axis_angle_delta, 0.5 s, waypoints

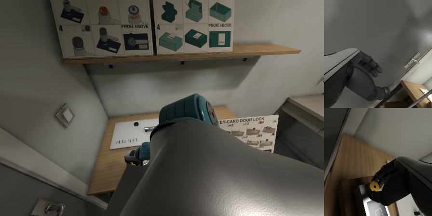R 264 -298 911, 0 0 -100, 99 -16 0, 17, tips 14 31 124, 24 64 125, 6 62 124. L 117 267 950, 34 -92 -18, -94 -35 -1, 38, tips 15 -20 124, 21 -74 125, 4 -74 125. Base. Head -76 40. Camera 43 -82 1556, 19 -74 -65, -97 -25 0

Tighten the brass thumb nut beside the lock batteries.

right position: 0.1 0.1 0.1; rotation: -0.19 -0.04 -0.98 2.1; gripper: 0.2; thumb: 0.4 0.9 -0.2; index: -0.1 -0.5 -0.1; middle: 0.0 -0.2 -0.1
left position: 0.1 0.0 0.0; gripper: 3.9; thumb: 0.0 0.1 0.0; index: 0.0 0.0 0.0; middle: 0.0 0.0 0.0
base: 0.0 0.1 0.0
